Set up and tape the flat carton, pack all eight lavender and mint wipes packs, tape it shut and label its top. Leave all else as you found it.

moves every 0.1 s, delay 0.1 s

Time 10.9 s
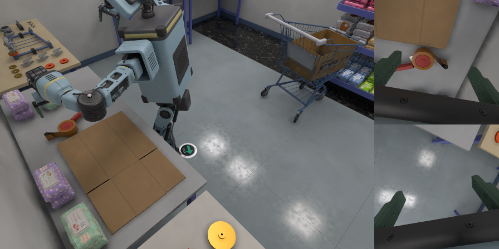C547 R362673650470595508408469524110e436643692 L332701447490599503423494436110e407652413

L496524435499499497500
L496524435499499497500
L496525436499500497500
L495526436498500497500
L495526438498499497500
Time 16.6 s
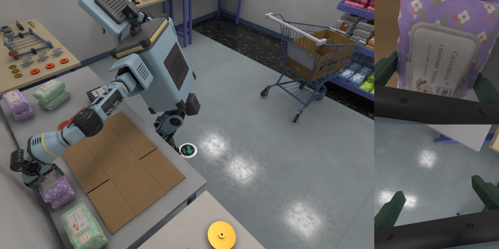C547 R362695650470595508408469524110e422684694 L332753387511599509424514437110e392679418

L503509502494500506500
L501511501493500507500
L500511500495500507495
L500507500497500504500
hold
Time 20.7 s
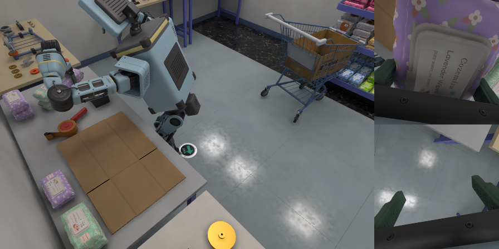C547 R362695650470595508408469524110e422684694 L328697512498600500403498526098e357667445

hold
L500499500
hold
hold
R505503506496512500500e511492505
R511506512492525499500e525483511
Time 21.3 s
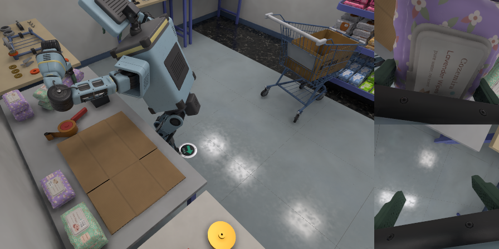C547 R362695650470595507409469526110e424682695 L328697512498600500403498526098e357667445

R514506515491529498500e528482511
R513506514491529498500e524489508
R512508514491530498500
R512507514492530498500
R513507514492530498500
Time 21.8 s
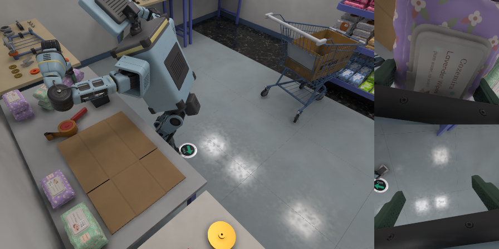C547 R369699658477597506437480575110e436678699 L328697512498600500403498526098e357667445

R512506513493527498500
R508504508496517499500
hold
hold
hold
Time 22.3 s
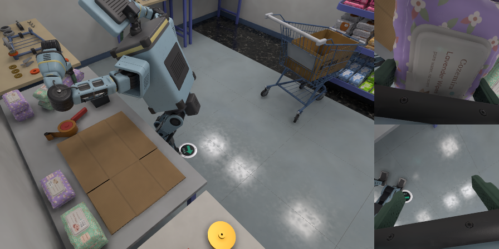C547 R373701662481598505464488593110e441678700 L328697512498600500403498526098e357667445

hold
hold
hold
B499501505
B497502514
B494503524
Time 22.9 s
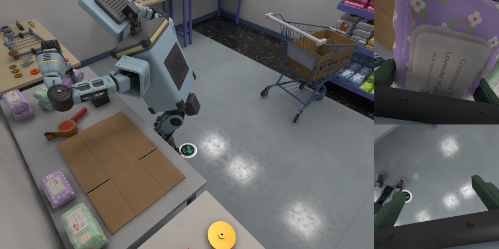C547 R372701661481598505463488592110e439678699 L329697511498600500403498525098e359667443

B492505533
B490506542
B489507551
R500500500 B487508558
B485509564
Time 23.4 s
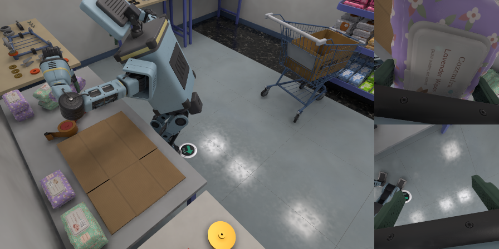C547 R360701643480598502449488585110e419678690 L341697488498600500400498509098e384667424

B484510569
B483510574
B482510577
B482511579
B482511579
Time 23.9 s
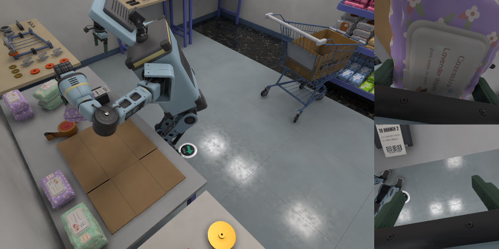C547 R347701607481598497427488568110e390678668 L371697453498600499402498482098e432667402

B482511579
B482510577
B482510574
B484509569
B485509564
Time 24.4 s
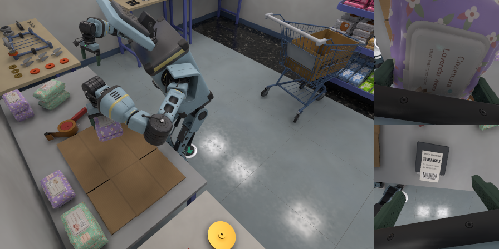C547 R345701567482598491411488544110e368678638 L413697426498600499411498454098e484667396

B487508558
B489507551
B490506543
B492505534
B495503524
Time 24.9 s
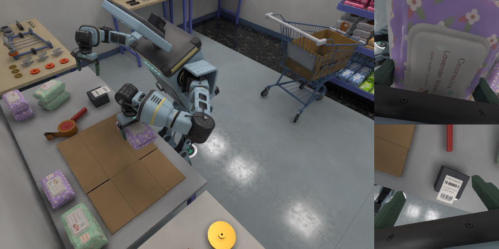C547 R350701539485598488404488524110e359678616 L446697415498600498423498436098e517667399

B497502515
hold
B501501506
B503503514
B505505525
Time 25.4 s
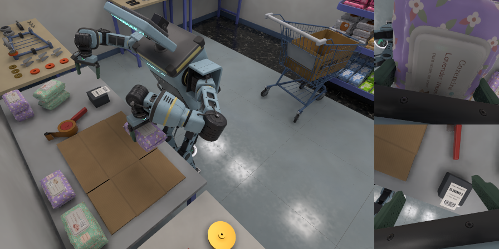C547 R351701532485598487403488520110e356678610 L452697413499600498426498433098e524667400

B506506534
B508508543
B509509551
B511510558
B512512564
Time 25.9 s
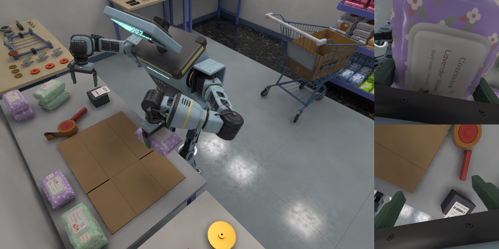C547 R353701507487598485401488505110e346678580 L471697404499600498437498423098e548667403

B513513570
B513514574
B514515577
B514515579
B514515580
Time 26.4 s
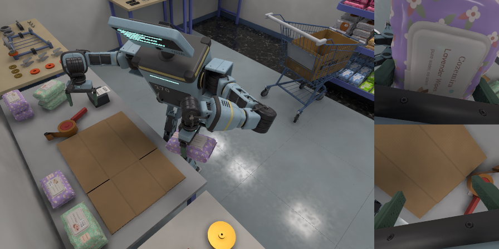C547 R368701461492598482403488478110e341678528 L510697395499600498460498408098e584667415

B514515580
B514514577
B513513574
B513513570
B512512566
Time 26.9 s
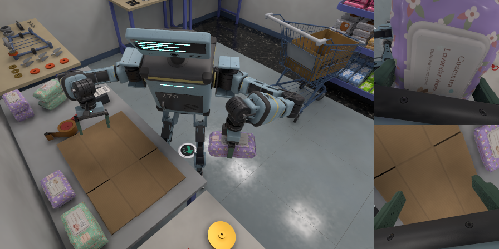C547 R397701419498598481414488450110e350678476 L551697397500600498489498401098e616667438

B511511559
B509509551
B508508543
B507506535
B505505526
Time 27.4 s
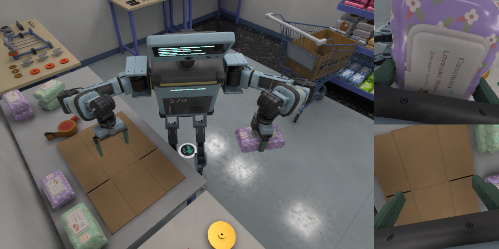C547 R423701396502598480426488434110e364678445 L579697406500600498509498400098e633667457

B503503517
hold
hold
hold
hold
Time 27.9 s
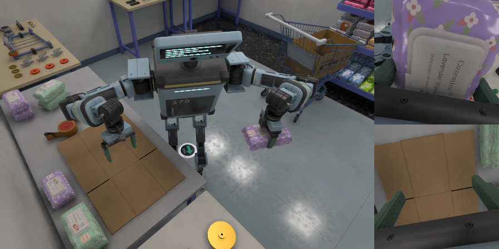C547 R428701392502598480429488431110e367678440 L584697408501600498513498401098e635667461

hold
hold
R500503500e501506498 L500502500e499508497
R500511500501500500500e503520494 L499510500501500500500e498528491
R500520500e504533491 L499519500e497544486
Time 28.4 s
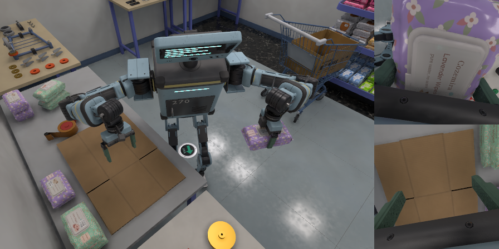C547 R428702392502598480429488431110e368682439 L584698408501600498513498401098e635672459

R500524499e504539491 L500523499e498543489
R499522500e505538492 L500521500e500531494
R499517501e504532493 L500515501e501519497
R500510501499500500500e504525492 L500508501499500500500e501513498
L500501501
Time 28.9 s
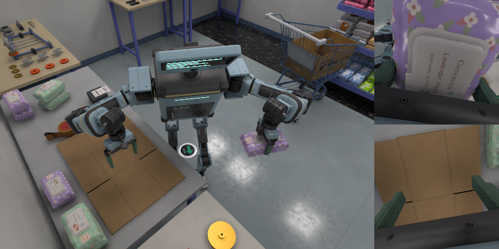C547 R428714392503598481429488431110e370700435 L584710408501600499513499401098e635689455

R500499500
hold
hold
hold
R468507498502500500500
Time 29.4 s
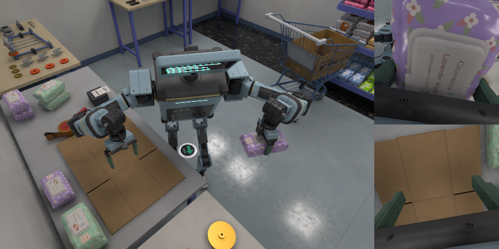C547 R428714392503598480429488431110e370701435 L584709408500600498513498401098e635689455

R435513496504501500500
R422515496504501500500
R423515496504501501500
R425514495504501501500
R425514495504501501500
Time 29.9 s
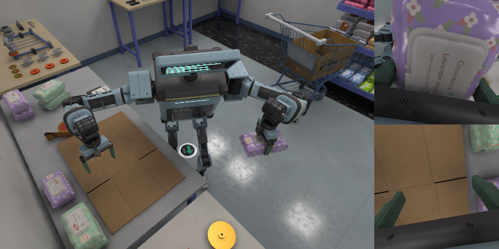C547 R390722390502599489428494431110e357687463 L584709408500600498513498401098e635689455

R424515495505501501500
R425516496505501501500
R424516495504501502500
R428517495504501502500
R442524497504500501500
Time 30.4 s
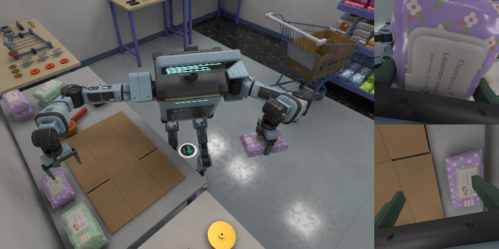C547 R349729387501600497426498432110e357686465 L584709408500600498513498401098e635689455

R457531498503500501500
R473537497
R487543498
R492546498
R493542499
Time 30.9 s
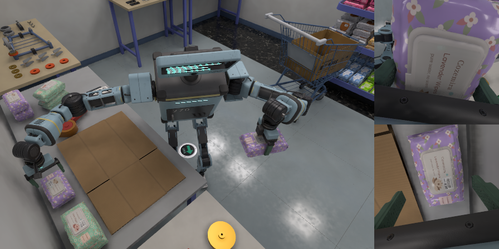C547 R335748387500600500427500432110e358693460 L584709408500600498513498401098e635689455

R496526499
R499509500
hold
hold
R500503503497501504500
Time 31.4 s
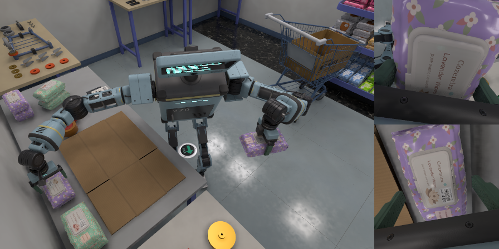C547 R333757387500600500427500432110e358695459 L584709408500600498513498401098e635689455

R501507506494502507500
R502511505492502508500
R501513502492501508500
R500513500494500507500e499490508
R499510499495499505500e499497505
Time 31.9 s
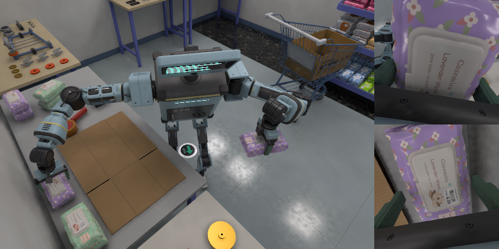C547 R334762389486598489426482435110e356684467 L584709408500600498513498401098e635689455

R496506496
R493503495501500500500
R494506496506501494500
R497509498510500489500
R499511499511500487500
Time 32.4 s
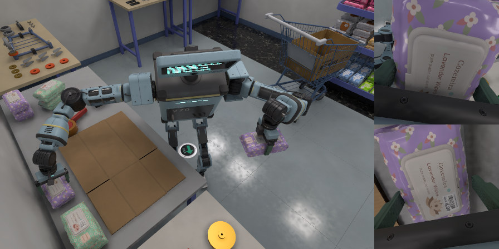C547 R331766387492599493426490434110e357693462 L584709408500600498513498401098e635689455

R500511500511500488500
R501511500510500489500
R502510501508500491500
R504507503505500495500
R504504505
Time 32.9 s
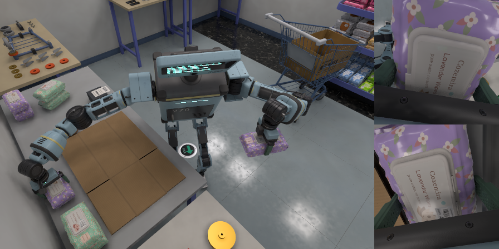C547 R332770387511599509426514434110e363706449 L584709408500600498513498401098e635689455

R502505504497500504500
R501508502494500507500
R501510501494500508500
R500510500494500507495
R500507500
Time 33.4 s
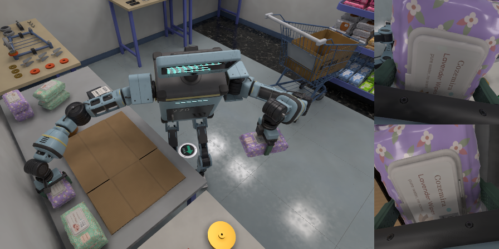C547 R333774388501600502425502434109e359700458 L584709408500600498513498401098e635689455

R501503501499500500495
R501503500
R500503500500500500495
hold
R501503501500500500495
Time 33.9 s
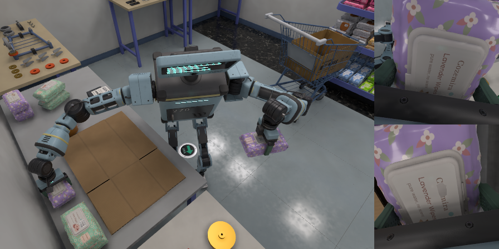C547 R333775388499600499425499434101e359700458 L584709408500600498513498401098e635689455

hold
hold
hold
R501489501501500499495
R503473501
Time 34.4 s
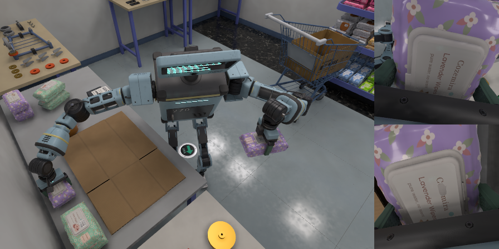C547 R333773388499600500425499434098e359699459 L584709408500600498513498401098e635689455

R507454500
R512438500
R515433500499500500495
R518437500500499500500
R527446500500496500500
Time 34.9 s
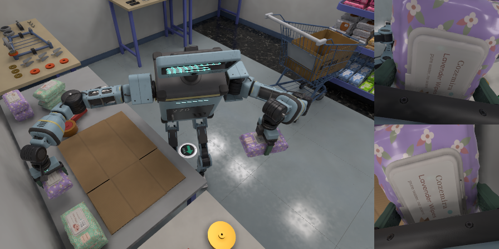C547 R340743388499600499426499433097e357688464 L584709408500600498513498401098e635689455

R538454501500492500500
R553467501501487499500
R565476501501483499500
R570482501501480499500
R571483501500480499500
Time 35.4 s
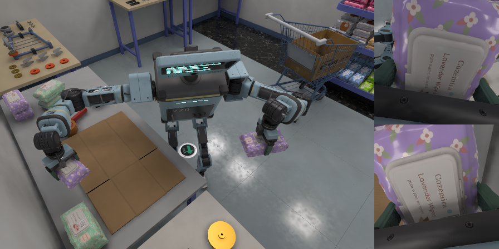C547 R374725388499600500449500414097e357688462 L584709408501600498513498401098e635689455

R572484501500480499500e510524468
R571484500501480499500e515526461
R564485500501482499500e516513462
R554487500500485500500e513499470
R550487500500486499500e514491471
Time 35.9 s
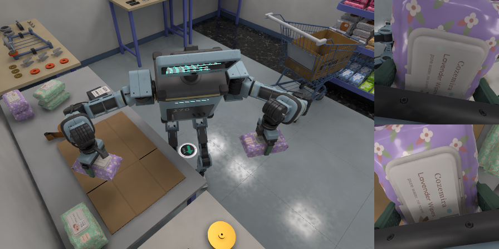C547 R405718388499600500477499403097e364696445 L584710408500600499513498401098e635689455

R559486501500484499500e519490465
R568484501500482499500e527486458
R572483500501480499500e534480455
R567482500500481499500e533473462
R541489501500489500500e521481478
